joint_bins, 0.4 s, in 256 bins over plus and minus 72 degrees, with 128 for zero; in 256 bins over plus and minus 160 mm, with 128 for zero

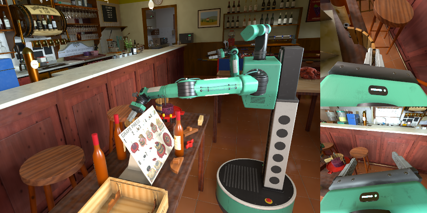R joints 22 45 45 142 -109 90 0, 436 -426 436, 97 21 -15, 23 -95 21, 110. L joints 92 31 -109 61 -129 83 103, 817 429 136, 32 68 -66, 91 -42 0, 10. Torso joints 557. Base. Camera 159 1475 665, 36 -87 -35, -93 -36 -6

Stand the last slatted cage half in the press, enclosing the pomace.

128 128 128 128 128 128 128 255 139 142 128 152 126 118 112 0 128 128 128 128
